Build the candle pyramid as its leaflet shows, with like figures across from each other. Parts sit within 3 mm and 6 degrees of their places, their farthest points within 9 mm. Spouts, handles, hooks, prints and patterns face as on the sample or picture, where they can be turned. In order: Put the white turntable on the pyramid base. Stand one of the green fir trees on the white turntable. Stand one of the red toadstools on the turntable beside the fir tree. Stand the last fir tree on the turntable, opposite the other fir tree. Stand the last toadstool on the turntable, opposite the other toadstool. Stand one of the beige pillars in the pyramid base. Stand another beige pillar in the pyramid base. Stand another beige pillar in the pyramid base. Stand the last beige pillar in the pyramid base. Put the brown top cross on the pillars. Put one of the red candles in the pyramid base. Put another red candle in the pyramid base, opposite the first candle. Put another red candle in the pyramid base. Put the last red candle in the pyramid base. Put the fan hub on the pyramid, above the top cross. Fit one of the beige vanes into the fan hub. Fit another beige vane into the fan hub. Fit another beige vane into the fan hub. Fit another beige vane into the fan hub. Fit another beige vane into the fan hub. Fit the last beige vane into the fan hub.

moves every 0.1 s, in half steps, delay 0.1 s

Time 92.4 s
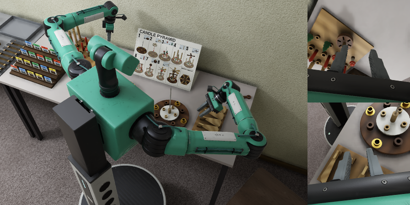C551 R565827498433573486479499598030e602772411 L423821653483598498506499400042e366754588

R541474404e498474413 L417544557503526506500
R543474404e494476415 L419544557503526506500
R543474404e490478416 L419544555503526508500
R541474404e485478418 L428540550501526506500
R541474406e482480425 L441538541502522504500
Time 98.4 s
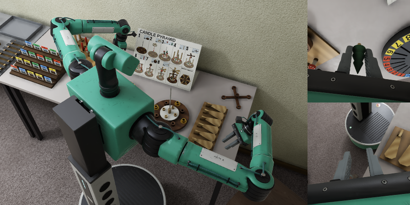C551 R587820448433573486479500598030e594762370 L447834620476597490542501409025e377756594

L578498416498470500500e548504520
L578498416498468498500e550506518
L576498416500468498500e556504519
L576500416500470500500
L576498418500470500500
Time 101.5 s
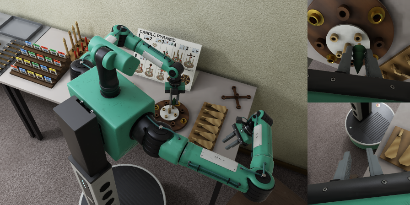C551 R587820448433573486479500598030e594762370 L530845534499597475600501499025e452770595

hold
L496508500498500500500
L492516499496500500500e496510500
L492518499496500502500e498506500
L494516501
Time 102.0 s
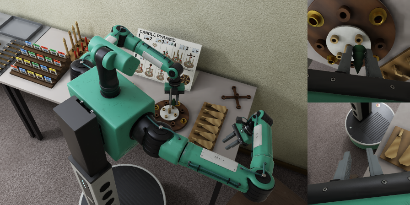C551 R587820448433573486479500598030e594762370 L529847534499596473600501499025e451772595

L498518500
L498520500
L498522500
L496522500
L496512500
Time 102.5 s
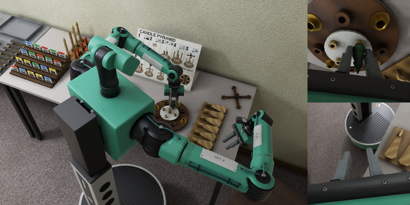C551 R587820448433573486479500598030e594762370 L529852534498596472600501499025e452774594

L496504500
L496502500
hold
hold
L498498500
hold
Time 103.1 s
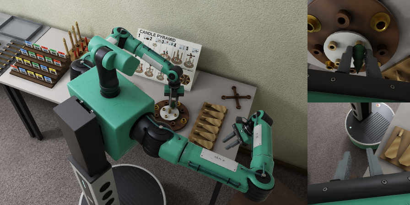C551 R587820448433573486479500598030e594762370 L529852534498596472600502498025e452774594

hold
hold
R496498500 L498498500500500500511
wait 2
L496484500
L496464500
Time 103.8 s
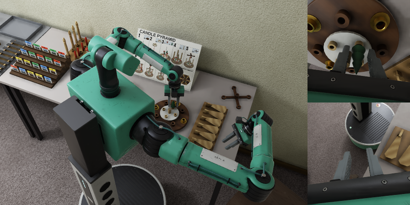C551 R587820448433573486479500598030e594762370 L529851534498596472600502498036e452774594

L494436503
L491414507
L476418517498506500500
L456440529498512500508e456464519
L434468545496516500500e435476521
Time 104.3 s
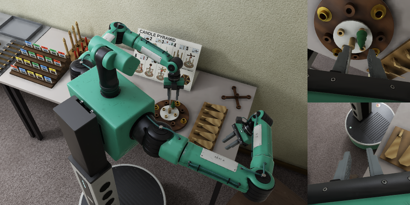C551 R587820448433573486479500598030e594762370 L525834537497596472600501496036e445764598

L419490557496520500500
L410504562496522502500
L408506564496522502500
L408506564496522502500
L408506564496522502500e409490504
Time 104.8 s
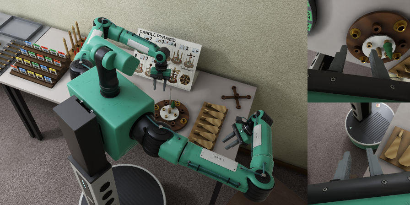C551 R587820448433573486479500598030e594762370 L504832552492595469597501477044e420763602

L408506564496522502500
L408506564496522502500
L408508564496524502500
L408506564498524502500
L408506564498522504500
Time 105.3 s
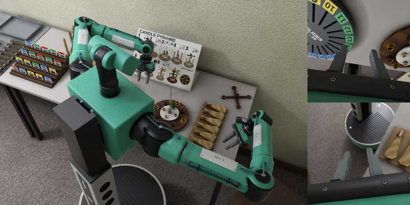C551 R587820448433573486479500598030e594762370 L479834570484593468590500457044e396761600

L410506564498522504500e435488484
L410506564498522502500e442484483
L410506566498524502500
L408506564496524504500
L408506564496522504500
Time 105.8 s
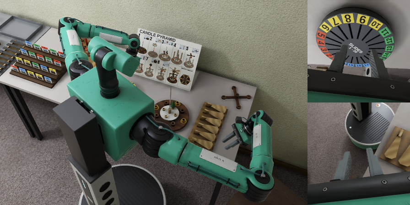C551 R587820448433573486479500598030e594763370 L455836588476592469579500439044e378759595

L410506564498522504500
L410506566500522504500
L410506564498524504500
L410504564498524504500e468490482
L410504564498522504500
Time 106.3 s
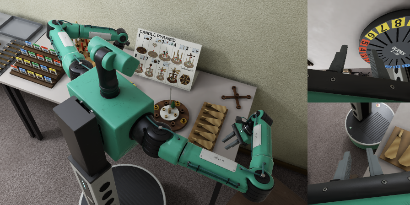C551 R587820448433573486479500598030e594763370 L433838604468590472566500425044e368758589

L410506564500522504500
L410508564500524504500
L410506566498524502500
L410504566498522504500
L410504564500522504500
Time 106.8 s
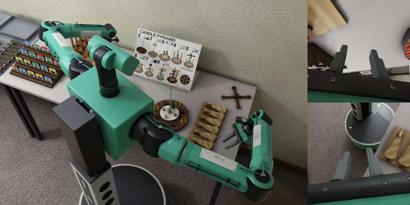C551 R587820448433573486479500598030e594762370 L407840623460589477547499412044e359757584

L410506564500524504500
L412506564500524504500
L423506558500520504500
L434506549502518504500
L456514531502512502500
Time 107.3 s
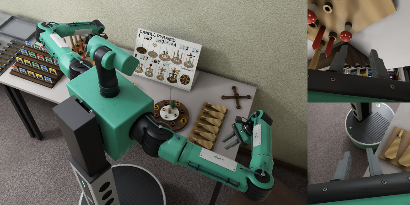C551 R587820448433573486479500598030e594762370 L386842639453587484531499405044e356757582

L480522514
L494518503
L500506500
hold
hold
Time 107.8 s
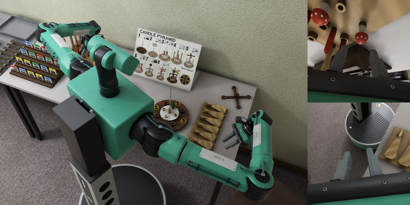C551 R587820448433573486479500598030e594762370 L380846644452587487526500403044e357758583

hold
L500498498500502500500
L500502498
L500514496
L502526496
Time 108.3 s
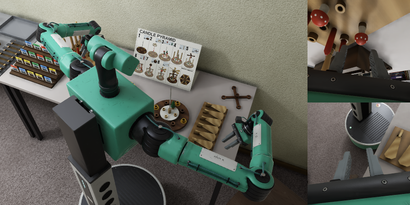C551 R587820448433573486479500598030e594762370 L380847644452587487525500403044e357758583

L502534496e518500516
L500532498e519502512
L500522500
L498514496
hold
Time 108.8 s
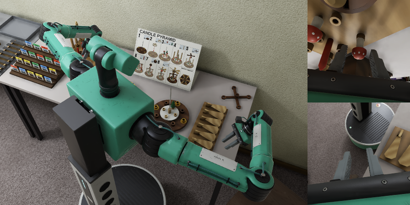C551 R587820448433573486479500598030e594762370 L380855643451587487525500403044e361759585

L500498498
L500498498500500500460
L500498498500500500460
L500498498500500500462
hold
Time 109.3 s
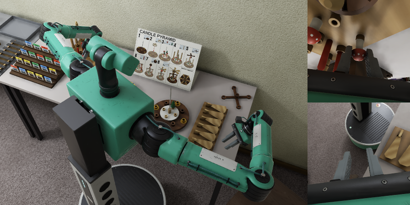C551 R587820448433573486479500598030e594762370 L380855643451587487525500403026e361759585

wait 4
L500498496
L502496496
hold
hold
L500492496
L500486496
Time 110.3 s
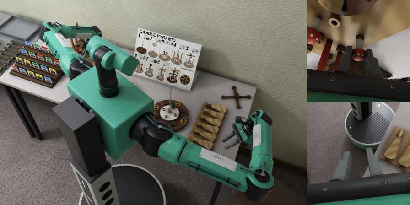C551 R587820448433573486479500598030e594762370 L381855643451586487525500403026e361759585

L500478498
L502470496
L509460493
L520454484
L546464471
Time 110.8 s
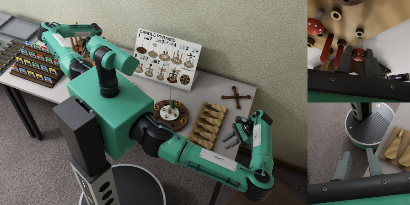C551 R587820448433573486479500598030e594762370 L382848642452587487525500403026e358757583

L572478456
L589486448500500500500
L593488444
L593488440
L595488441
